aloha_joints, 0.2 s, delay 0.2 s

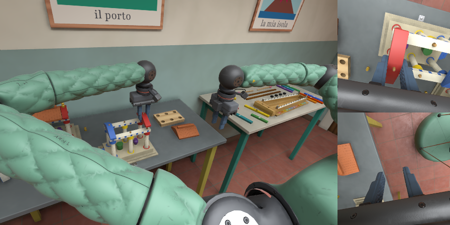R joints 104 29 -87 127 -75 90 -8, 520 25 211, 0 0 -100, -96 -28 0, 36. L joints 120 63 -114 122 103 -86 72, 638 327 183, 0 0 -100, -29 96 0, 23. Torso joints 470. Camera -58 411 651, 82 -23 -53, -21 -97 9
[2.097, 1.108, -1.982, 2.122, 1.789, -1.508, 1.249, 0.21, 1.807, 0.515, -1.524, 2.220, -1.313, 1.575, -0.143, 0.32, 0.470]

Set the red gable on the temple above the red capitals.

[2.084, 1.108, -1.985, 2.126, 1.777, -1.496, 1.254, 0.01, 1.807, 0.514, -1.524, 2.219, -1.313, 1.575, -0.143, 0.32, 0.470]
